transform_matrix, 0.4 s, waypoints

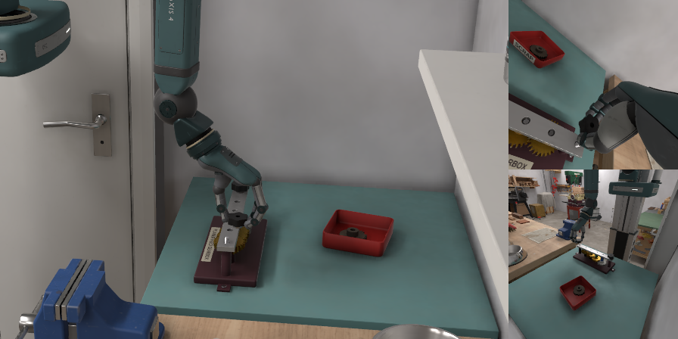R 508 -73 128, 1 0 -100, 98 -20 1, 29, tips 15 23 124, 22 67 126, 4 68 125. Camera 639 -1455 775, -7 93 -37, 100 9 3
matrix: 0.199 0.980 0.008 0.508 0.980 -0.199 0.002 -0.073 0.004 0.007 -1.000 0.128; gripper: 0.029; thumb: 0.015 0.023 0.124; index: 0.022 0.067 0.126; middle: 0.004 0.068 0.125

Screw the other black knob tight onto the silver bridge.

matrix: 0.204 0.979 0.006 0.488 0.979 -0.204 0.004 -0.081 0.005 0.006 -1.000 0.123; gripper: 0.015; thumb: 0.017 0.039 0.120; index: 0.020 0.057 0.123; middle: 0.004 0.063 0.123
